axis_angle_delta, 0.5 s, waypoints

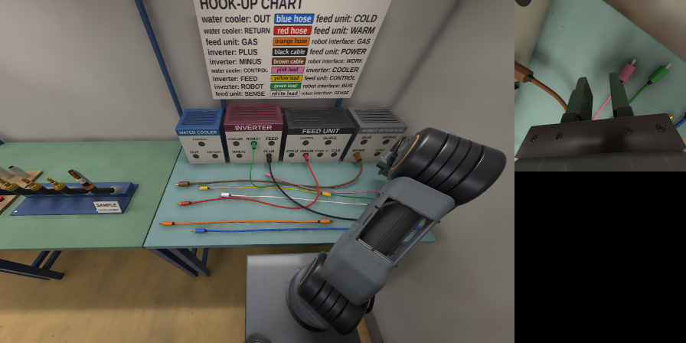R 452 -382 88, 26 -29 -92, -75 -66 0, 27. Base. Camera 17 164 628, 65 -2 -76, -3 -100 0

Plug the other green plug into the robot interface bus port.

position: -7.2 -3.8 -2.0; rotation: 0.00 0.00 -1.00 34.7
base: 0.0 0.0 0.0
